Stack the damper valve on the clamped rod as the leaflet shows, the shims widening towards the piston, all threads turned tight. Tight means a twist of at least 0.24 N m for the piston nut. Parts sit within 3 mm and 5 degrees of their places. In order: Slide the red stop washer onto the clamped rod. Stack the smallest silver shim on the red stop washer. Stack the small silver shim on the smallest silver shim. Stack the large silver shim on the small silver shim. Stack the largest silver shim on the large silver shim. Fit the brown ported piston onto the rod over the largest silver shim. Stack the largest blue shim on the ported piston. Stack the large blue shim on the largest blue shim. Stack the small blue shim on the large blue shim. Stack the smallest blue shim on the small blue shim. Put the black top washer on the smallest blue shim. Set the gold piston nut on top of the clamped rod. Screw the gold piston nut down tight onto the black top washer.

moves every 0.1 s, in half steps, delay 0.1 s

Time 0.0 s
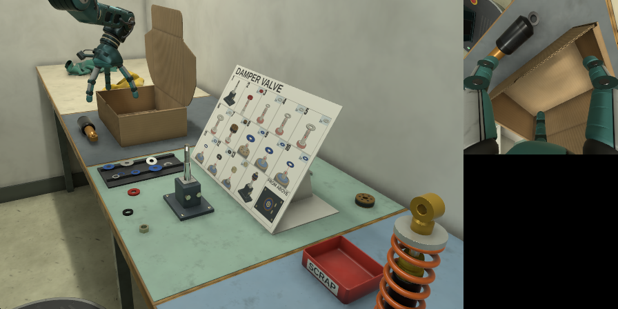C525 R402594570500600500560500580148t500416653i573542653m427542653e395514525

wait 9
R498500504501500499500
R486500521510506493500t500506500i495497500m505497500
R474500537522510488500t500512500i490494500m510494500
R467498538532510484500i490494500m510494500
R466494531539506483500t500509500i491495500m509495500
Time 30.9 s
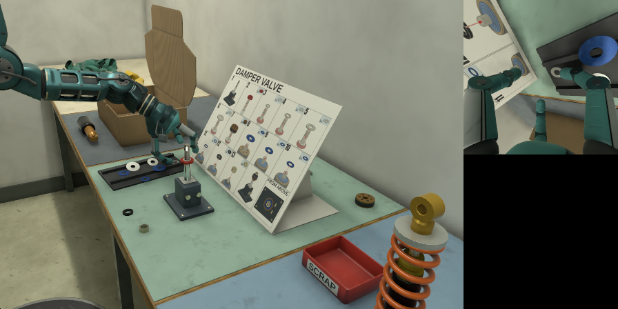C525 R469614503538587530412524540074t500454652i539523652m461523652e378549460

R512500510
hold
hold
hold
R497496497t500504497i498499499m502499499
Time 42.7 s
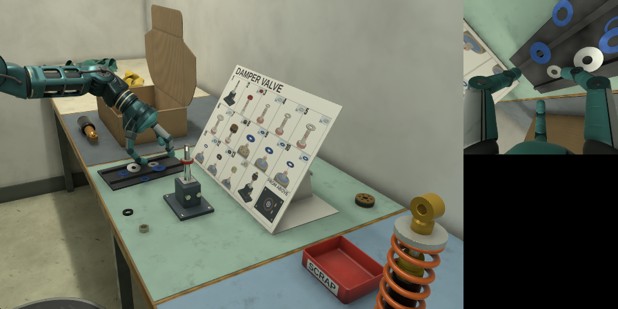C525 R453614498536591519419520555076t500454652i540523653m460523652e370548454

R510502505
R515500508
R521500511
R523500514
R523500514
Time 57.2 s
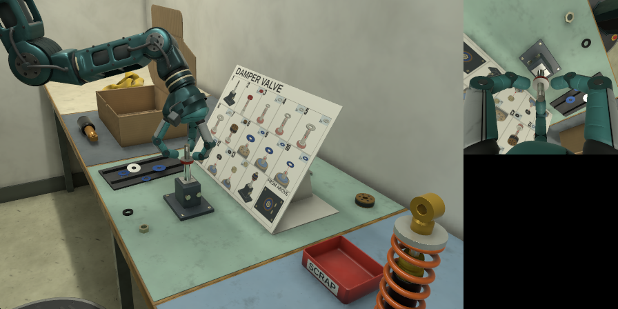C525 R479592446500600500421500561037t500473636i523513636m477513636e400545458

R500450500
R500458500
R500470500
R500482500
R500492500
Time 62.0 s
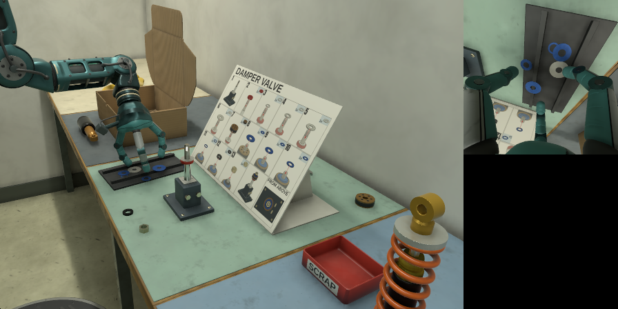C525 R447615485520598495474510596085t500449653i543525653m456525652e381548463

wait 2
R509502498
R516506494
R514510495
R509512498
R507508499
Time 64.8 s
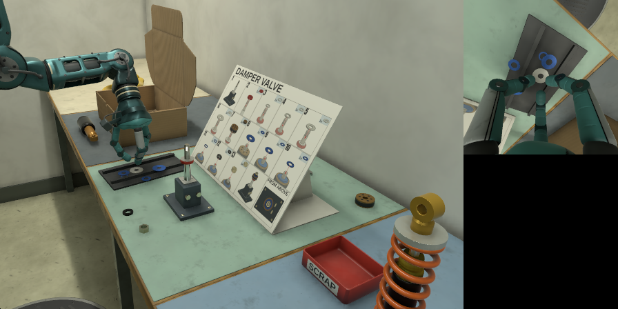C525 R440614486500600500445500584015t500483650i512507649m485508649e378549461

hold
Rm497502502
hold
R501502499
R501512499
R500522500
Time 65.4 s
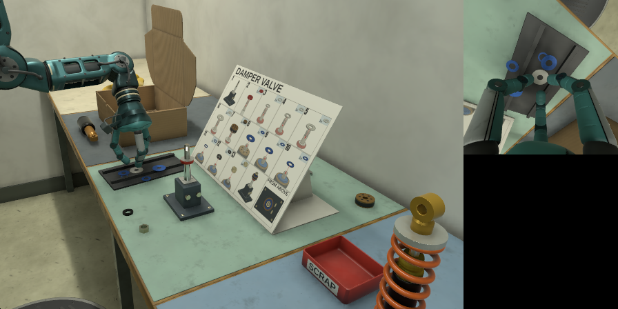C525 R440615486500600501446500584028t500477652i519511653m481511652e378549461

R500522500
R500516500
hold
R500502500
hold
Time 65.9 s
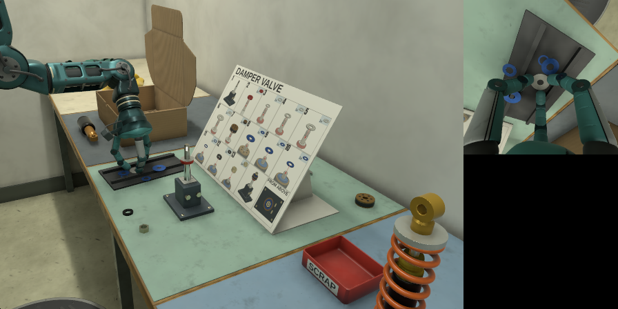C525 R440619486500600500446500584028t500477652i519511653m481511652e379549461

Rt500505500i495497500m504497500
hold
Rt500505500
Rt500505500i495497500m505497500
Rt500501500i498499499m501499499
R500502500499500501500t500504498i494497497m505497497
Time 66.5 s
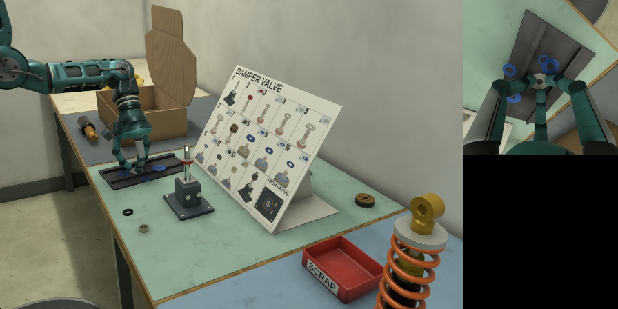C525 R440619486500600501446500584019t500482653i515509653m484509653e379549461

Rt500504497i493496495m507496496
Rt500505498i493496497m506496498
Rt500503499i496498499m504498499
Rt500502500i498499500
Rt500500503i502501503m499501503
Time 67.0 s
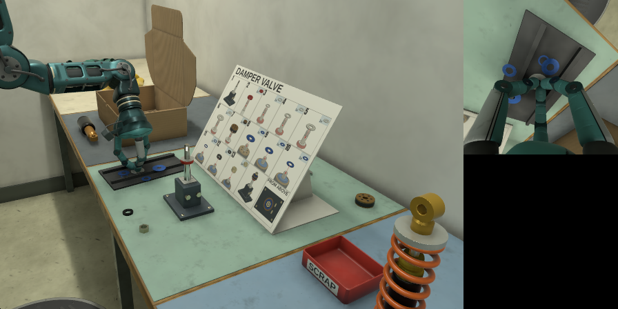C525 R440620486500600500446500584003t500488650i507504650m491505650e379549461

Rt500500502i500500502m500500502
Rt500502502i499500502
Rt500497501i504502501m498501501
Rt500490500i509505500m492504500
Rt500483499i513508500m488507500
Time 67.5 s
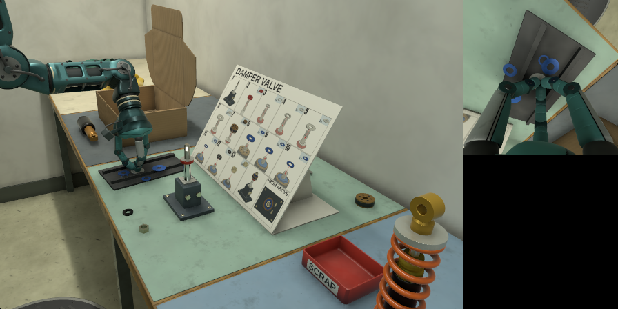C525 R440619486500600500446500584005t500489652i509505652m490506652e379549462

Rt500483499m489506500
Rt500487500
Rt500497500
Rt500495501
Rt500500501i497498499m505497499
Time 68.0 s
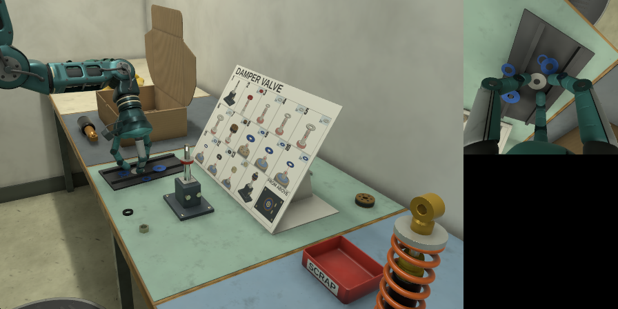C525 R440619486500600500446500584033t500473651i520511652m479512652e379549462

Rt500503499i494497497m508496497
R501488499
R500476500t500503499i496498498
R500472500t500502500
R499478499t500499502i507504503m493504503
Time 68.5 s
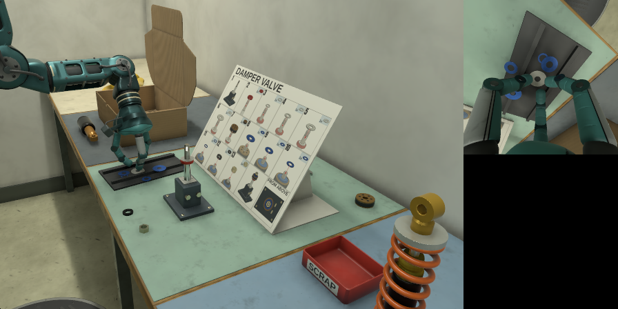C525 R440616486500600500446500584021t500476650i514508649m486508650e379549461

R499486499t500497501i504503502m495503502
Rt500500502i506504503m494504503
Rt500501501m497502501
hold
hold
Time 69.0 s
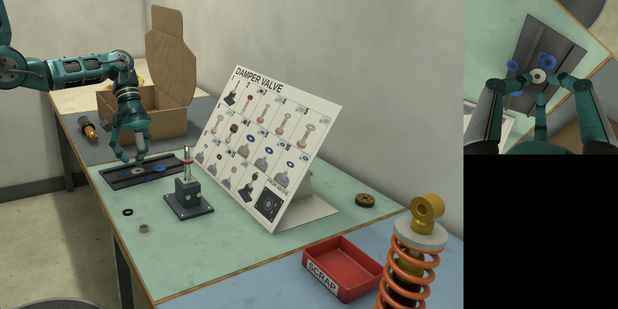C525 R440614486500600500446500584031t500476653i521512652m479512652e378549461

Rt500494502i506503502m494503502
Rt500477505i521512505m480512505
Rt500456504i535520504m465520504
Rt500456500i536521501m458524500
Rt500468497i534519495m472516497
Rt500482496i523513495m479512495
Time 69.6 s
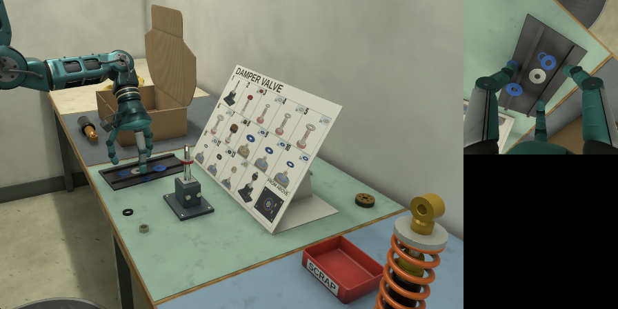C525 R440614486500600500446500584104t500437658i550529658m449530658e378549461

Rt500488497m489506496
Rt500496498
Rt500498499
Rt500496499
Rt500497500
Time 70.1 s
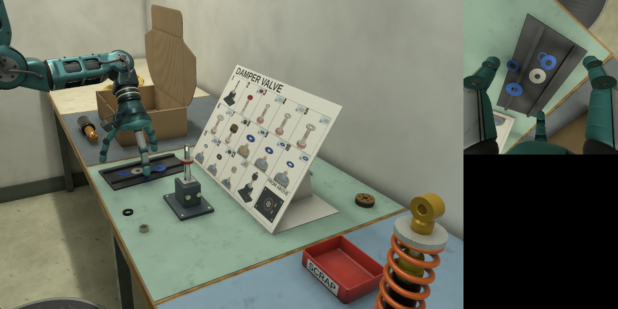C525 R440614486500600500446500584148t500419653i573542653m428542653e378549461

Rt500498500
Rt500501500
hold
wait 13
R500480497t500504500i497498500m503498500
R498462491496500501500t500509500i492495500m508495500
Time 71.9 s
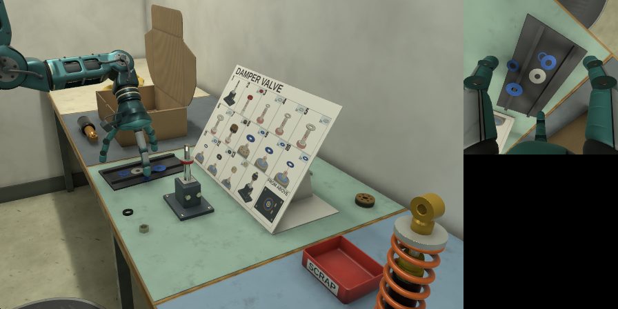C525 R440614486500600500446500584148t500416653i573542653m428542652e378549461

R491464473484496506500t500512500i490494500m510494500
R485480454475494512500t500510500i491495499m510494500
R484502450475494512500t500507500i492495499m510494500
R488520457481496509500t500505500i491495500m510494500
R493528474488498505500t500505500i490494500m510494500
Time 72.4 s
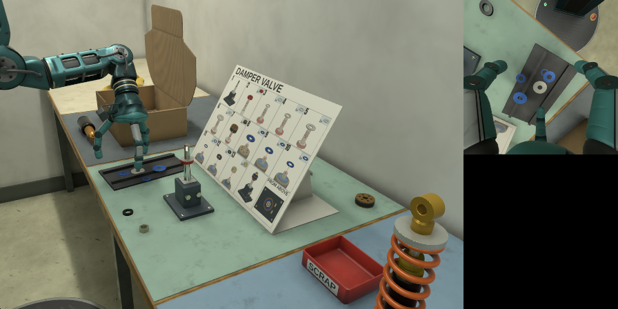C525 R437609477493599485442509581120t500431653i559534653m442533653e378549460

R498524491t500506500i490494500m510494500
R500514500t500507500i490494500m509495500
Rt500508500i496498500m504498500
Rt500508500i496498500m504498500
Rt500509500i497498500
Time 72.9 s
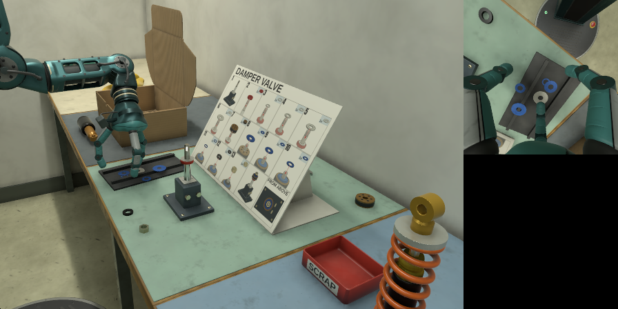C525 R436613474492598481442510581095t500441653i547527653m454527653e378549461

Rt500498500i498499500
Rt500511499i481489497m519489497
Rt500501500i499499500m501500500
Rt500503499
Rt500499500
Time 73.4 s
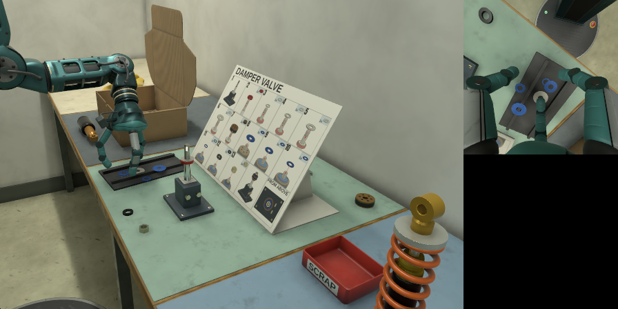C525 R436613474492598481442510581074t500449653i537522652m463521652e378549461

hold
Rm498501500
hold
R500504500
R500512500
R500520503
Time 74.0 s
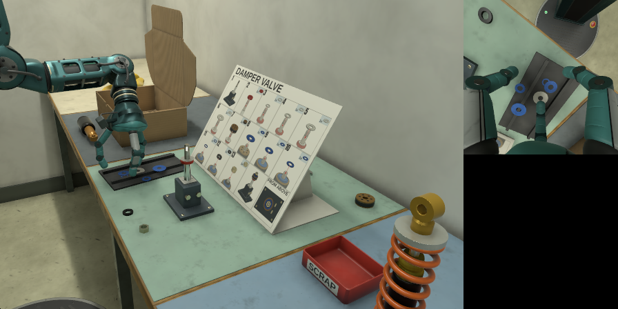C525 R436613474492598481442510581085t500449653i544525653m456525653e378549461

R500518503
R501512501
R506504503
R508502506
R512500510
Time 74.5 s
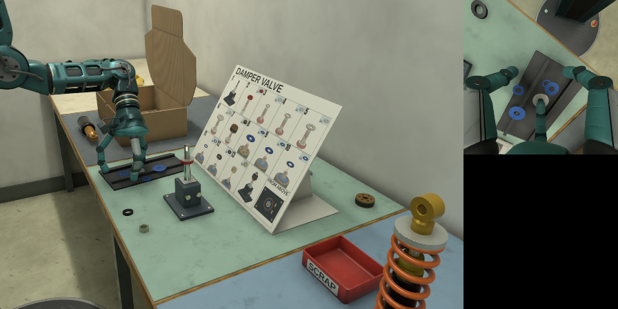C525 R437617475492598481442510581085t500449653i544525653m456525653e379549461

R518500514
R526500520
R533500524
R536500527
R537500528
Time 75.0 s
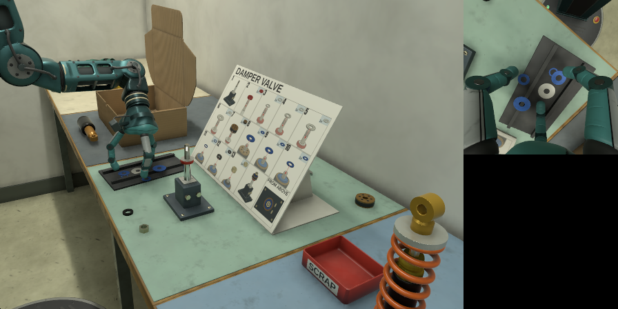C525 R443617480492598481442510581085t500449653i544525653m456525653e385548465

R537500528
R537500528
R537500528
R537500528
R537500528
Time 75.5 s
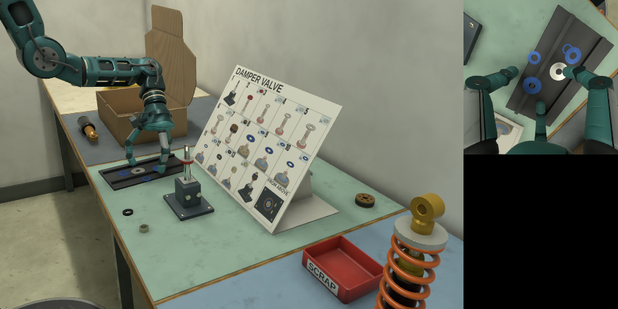C525 R452617487492598481442510581085t500449653i544525653m456525653e395545473

R536500527
R533500524
R527500521
R519498515
R512498510
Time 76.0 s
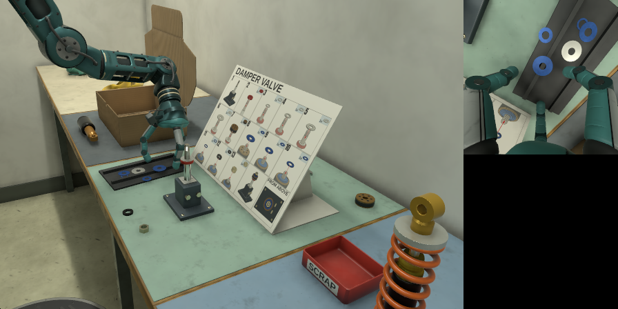C525 R461617493492598481442510581084t500449653i544525653m457525653e405541481

hold
hold
hold
R499496499499498501500t500504500i496498500m504498500
R499490499t500505500
R497474497501498499500t500505500i496498500m504498500
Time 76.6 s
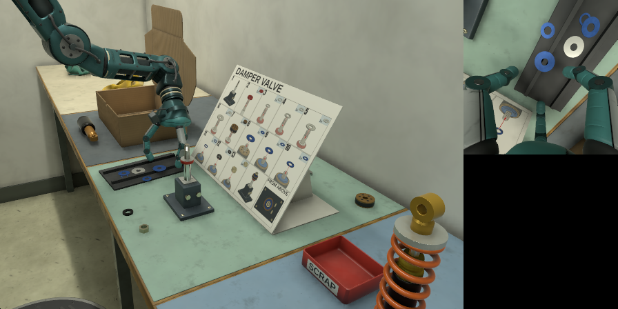C525 R462616494492598481441510580084t500449653i543525653m457525653e406540482

R494462497503498494500t500506499i493496499m507496499
R488464492508494485500t500516497i480488495m520488495
R481472491512490475500t500501500i500500499m500500499
R475482488515488470500t500496501i505503501m495503501
R474486486515488470500
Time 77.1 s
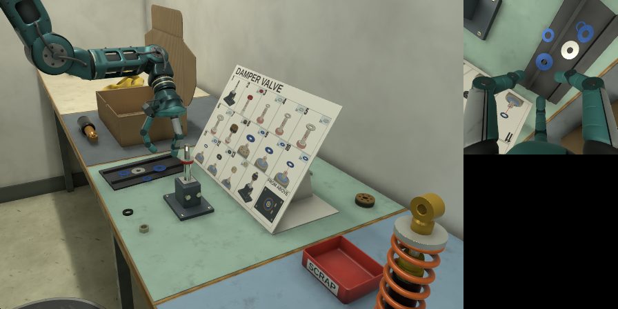C525 R460609493502599486439512578052t500463651i529517650m471517650e396545475

R474492486515488470500
R475496488515488470500
R474496486515488470500
R474498486517488471500
R472504485517490471500
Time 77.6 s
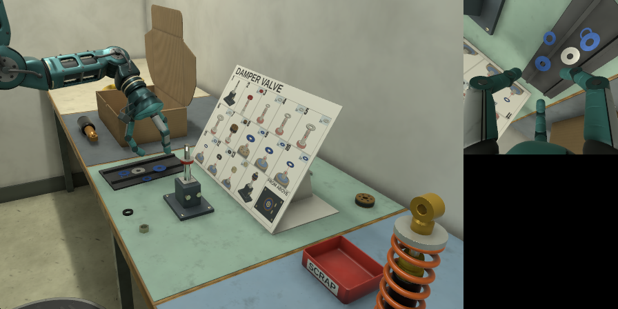C525 R454606490530595501435519573073t500455653i539522653m461523653e376549459

R472512485514490474500
R481520491508492482500
R492524497
R500516500501500499500
hold
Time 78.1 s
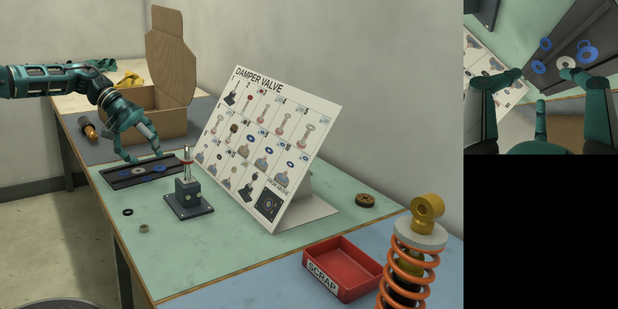C525 R449609488546588513434525571074t500455653i539523653m461523653e364547448

R500502500
hold
R499502499
R500510497
R502520496
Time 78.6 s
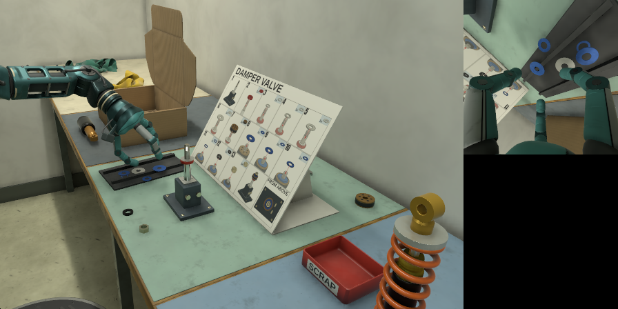C525 R449610488546588513434524571074t500455653i539523653m461523653e365547448

R501520499
R503514500
R504508502
R506502503
R508500506
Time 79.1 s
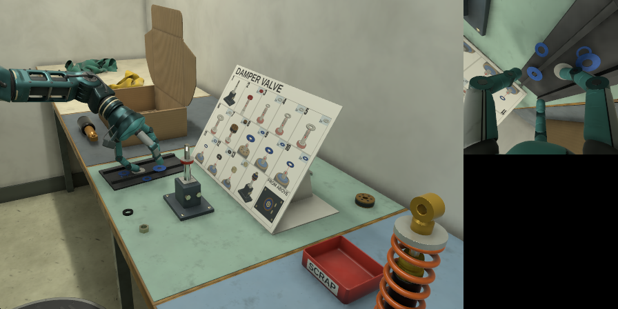C525 R449614487546588513434524571073t500455653i539522652m461523653e365548449

R511500509
R518500514
R525502518
R529500522
R530500524
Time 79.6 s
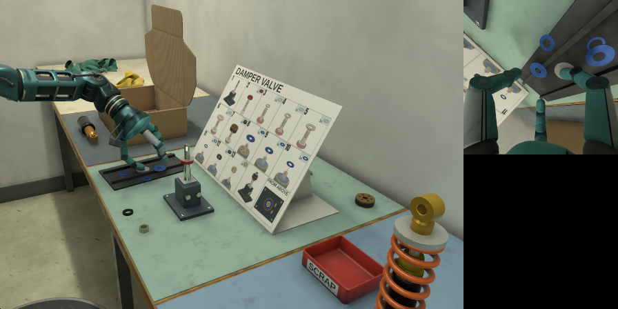C525 R453614490546588513434524571074t500455653i539523653m461523653e369548452

R533500524
R533500524
R531500525
R533500527
R534500526
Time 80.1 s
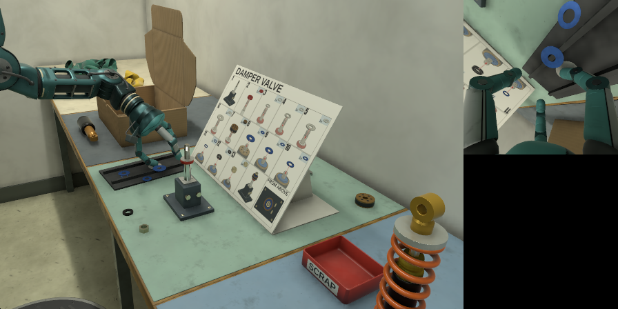C525 R461614496546588513434524571074t500455653i539523653m461523653e376549459

R533500524
R532500523
R532500523
R529500522
R527500521
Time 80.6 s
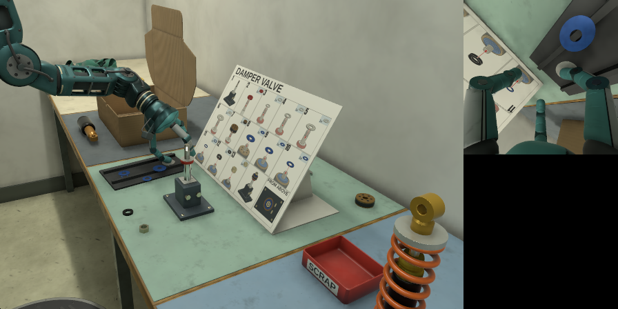C525 R470614502546588513434524571074t500455653i539523652m461523653e384548466

R519500515
R514500509
R507500505
hold
hold
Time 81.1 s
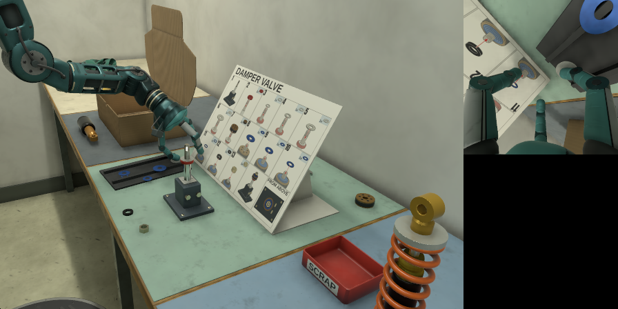C525 R474614506546588513434524571074t500455653i539523653m461523653e389547470

R504500504
R507500507
R507500507
hold
hold
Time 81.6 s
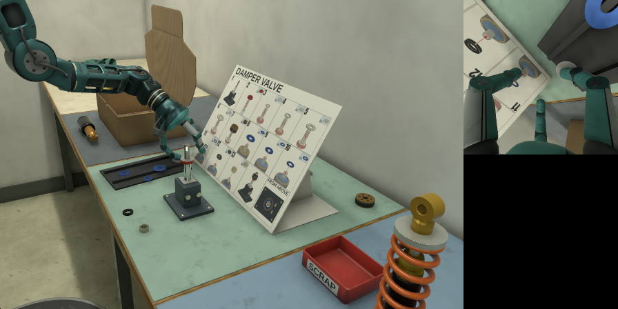C525 R476614507546588513434524571074t500455653i539523653m461523653e390547471

hold
hold
R497496497t500503498i498499498m502499498
R494490497t500507491i493496490m507496490
R493476498498500504500t500511487i489494484m511494484
R493464498495496507500t500511486i490494486m510494486
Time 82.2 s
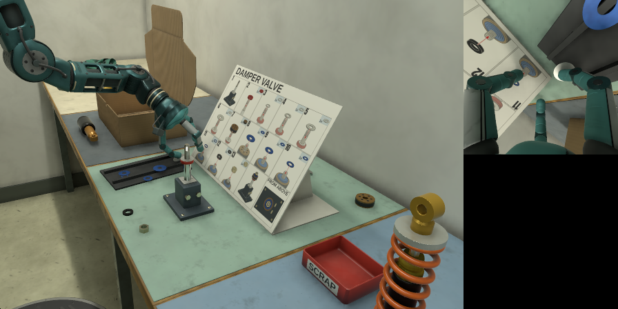C525 R475613507546588513434524571062t500460648i534520647m466520647e389547470

R486474497492490515500t500510493i498499500m502499500
R480494493488484525500t500510496i488493497m512493497
R480508493487482531500t500517492i477486488m523487488
R485514495487480531500t500522486i468481474m532481474
R485518495487480531500t500493502i506503500m494504500
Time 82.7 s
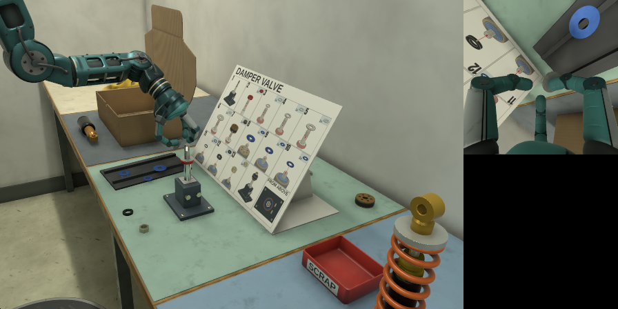C525 R470610505528596510422516561017t500480634i514508633m487508633e389547470

R486520497486482529500t500486506i518510508m483510508
R486526497485482530500t500481508i522512509m477513510
R489530497486482529500t500494502i511506504m489506504
R493530498492488518500i502501500m497502500
R496526498498496507500t500502499m501499499
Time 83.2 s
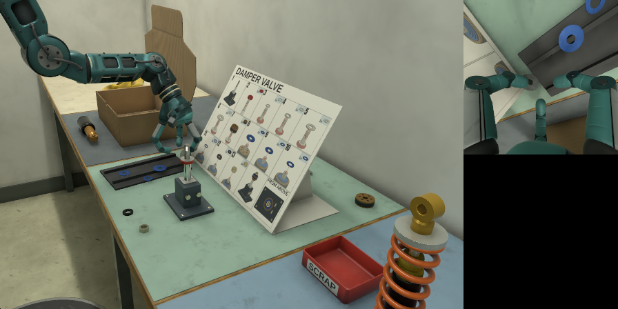C525 R466617504501600500411501546046t500469637i527516637m473515637e397545474

R499516499
hold
hold
hold
R500482500501502501500t500497500i502501500m498501500
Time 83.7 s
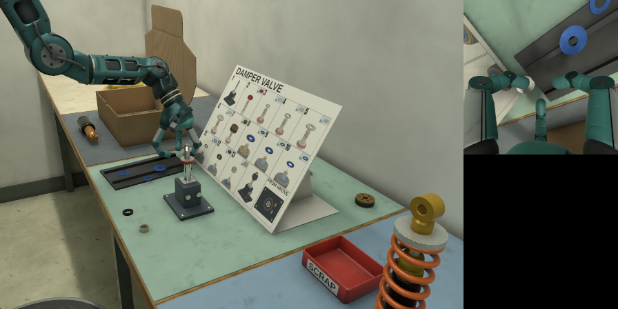C525 R466620504500600500411500546042t500471636i525515637m474515636e399544475

R501466501503506503500t500493505i507504507m493504507
R504462502508518509500t500488513i512507515m488507515
R506470503512528513500t500487514i510506513m490506513
R510476505515532516500t500491510i508505509m492505509
R510482505513532518500
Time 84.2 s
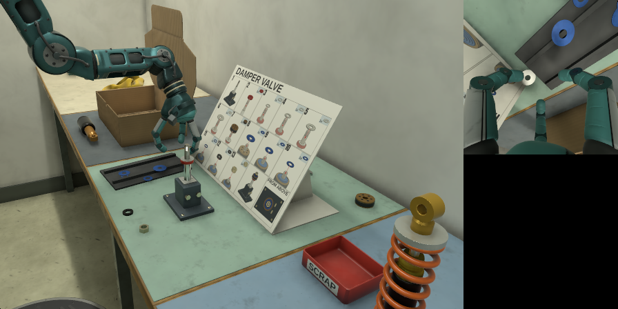C525 R467612505494600507419491558069t500458649i537521650m463522650e401543475

R511482506513534518500
R512484508515534516500
R517488509515534516500t500498500
R518496511514530515500
R514508509508520509500
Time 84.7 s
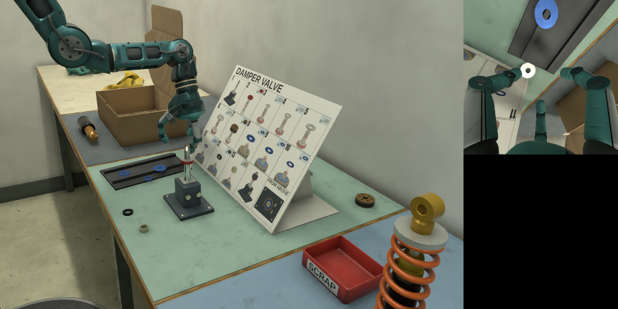C525 R470608507483596524442471576075t500455652i540523652m460523652e410540477

R505520506
R501516501
R500506500500500500500
hold
hold
